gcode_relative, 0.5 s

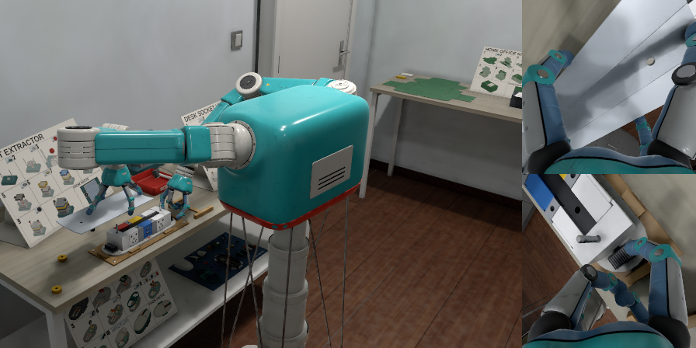R 384 140 45, -6 50 -86, 10 -86 -51, 0, tips 0 18 98, 33 0 123, 0 19 87, -33 0 123. L 378 347 150, 2 4 -100, 11 -99 -4, 126, tips 0 92 111, 58 0 123, 0 -98 107, -57 0 123. Base. Camera -849 1152 912, 59 -70 -41, -75 -66 4

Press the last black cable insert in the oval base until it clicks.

T1 G91 G1 X-14.2 Y-2.1 Z-4.5
